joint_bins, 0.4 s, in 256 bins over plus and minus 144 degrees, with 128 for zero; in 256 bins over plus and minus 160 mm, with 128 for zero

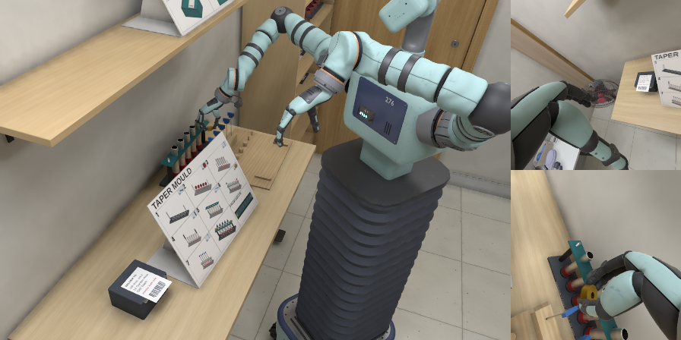R joints 9 102 -37 118 59 -48 86, 369 -480 215, -3 -1 -100, 94 -35 -2, 21, tips 13 22 104, 20 54 105, 6 57 105. L joints 123 64 -86 108 122 -96 100, 440 113 551, 0 0 -100, -100 0 0, 81, tips 13 10 103, 18 -89 104, 3 -90 105. Torso joints 429. Base. Camera 949 743 1067, -43 -67 -61, -86 51 5

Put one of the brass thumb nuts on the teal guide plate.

144 114 123 110 144 126 96 20 128 128 128 128 128 128 128 128 128 128 128 128 128 128 128 128 255 128 128 128 128 128 128 128 128 128 127 128 128 128
